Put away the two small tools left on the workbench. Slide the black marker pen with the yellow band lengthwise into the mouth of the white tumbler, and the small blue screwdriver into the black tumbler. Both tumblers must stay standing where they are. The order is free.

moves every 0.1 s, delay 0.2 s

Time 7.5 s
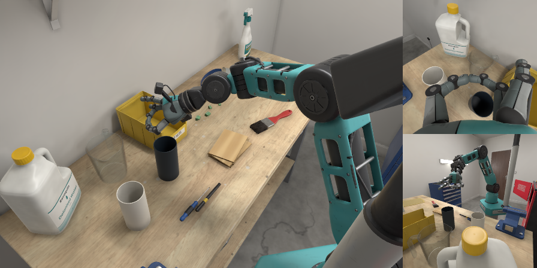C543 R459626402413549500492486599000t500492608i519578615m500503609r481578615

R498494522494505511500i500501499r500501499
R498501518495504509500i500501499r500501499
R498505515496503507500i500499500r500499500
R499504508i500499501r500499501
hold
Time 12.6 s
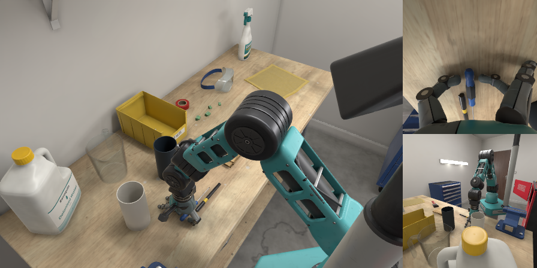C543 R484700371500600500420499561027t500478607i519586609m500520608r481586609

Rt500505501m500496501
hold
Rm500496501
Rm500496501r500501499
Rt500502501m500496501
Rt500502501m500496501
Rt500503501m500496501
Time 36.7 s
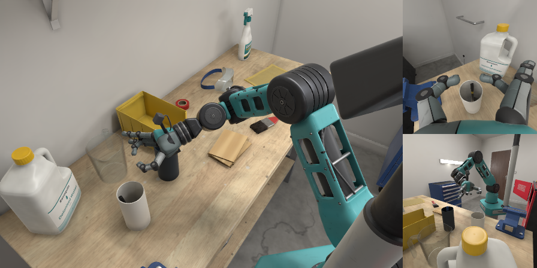C543 R454634372413526458457500590030t500477607i519585610m500522609r481586608

done
